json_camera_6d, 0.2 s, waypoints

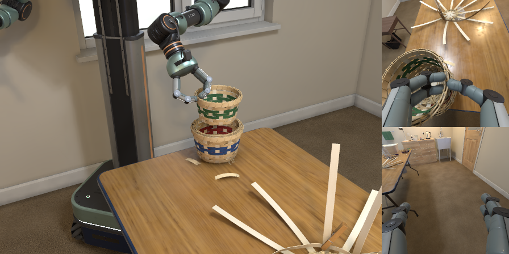R -753 -149 1276, 20 79 -59, -98 13 -16, 126, tips 0 -75 146, 12 74 147, -12 74 147. L 24 -75 1124, 45 89 -10, -87 41 -29, 2, tips 0 11 129, 12 -7 130, -12 -8 130. Camera 652, -3 -89 -46
{"right": {"position": [-0.753, -0.149, 1.276], "rotation": [0.048, -0.605, -0.794, -0.979, 0.128, -0.156], "gripper": 0.126, "thumb": [0.000, -0.075, 0.146], "index": [0.012, 0.074, 0.147], "middle": [-0.012, 0.074, 0.147]}, "left": {"position": [0.024, -0.075, 1.124], "rotation": [0.213, -0.218, -0.952, -0.868, 0.405, -0.287], "gripper": 0.002, "thumb": [0.000, 0.011, 0.129], "index": [0.012, -0.007, 0.130], "middle": [-0.012, -0.008, 0.130]}}

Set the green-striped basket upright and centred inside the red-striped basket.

{"right": {"position": [-0.753, -0.149, 1.276], "rotation": [0.048, -0.606, -0.794, -0.979, 0.128, -0.156], "gripper": 0.126, "thumb": [0.000, -0.075, 0.146], "index": [0.012, 0.074, 0.147], "middle": [-0.012, 0.074, 0.147]}, "left": {"position": [0.024, -0.067, 1.129], "rotation": [0.225, -0.217, -0.950, -0.866, 0.402, -0.297], "gripper": 0.000, "thumb": [0.000, -0.005, 0.118], "index": [0.012, 0.005, 0.122], "middle": [-0.012, 0.005, 0.122]}}
